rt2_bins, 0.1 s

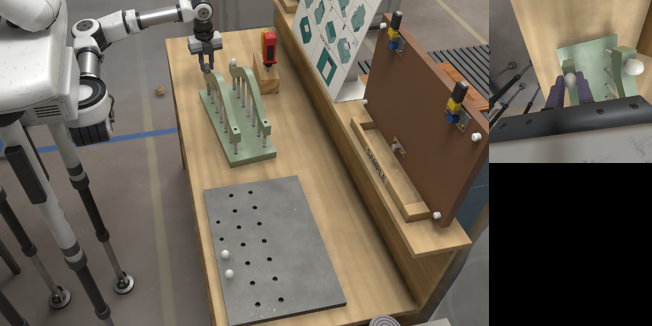R 607 396 153, 1 1 -100, 99 11 2, 21. Camera 448 -966 1079, 15 68 -72, 98 -21 0

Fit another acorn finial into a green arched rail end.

0 128 128 128 128 128 128 161
